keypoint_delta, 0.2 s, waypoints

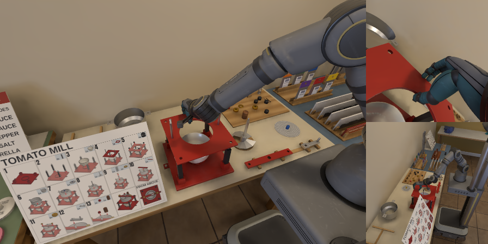R -11 456 526, -9 95 29, -29 -30 91, 37, tips 12 11 105, 19 59 106, 4 62 105. Base. Camera 1409, -4 68 73, 100 6 0

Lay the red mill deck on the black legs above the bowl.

R496499504501496505510509478t503536489i498475491m500486496 B500500500
